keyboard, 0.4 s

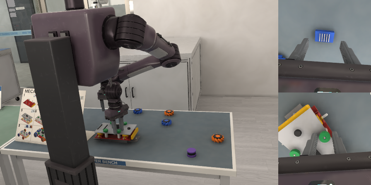R -159 605 1227, 0 100 0, -71 0 -70, 32. L -244 624 1559, 0 100 0, -94 0 33, 70. Base. Camera 1482, -3 32 95, 100 9 0

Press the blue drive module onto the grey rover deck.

R> r2 q45
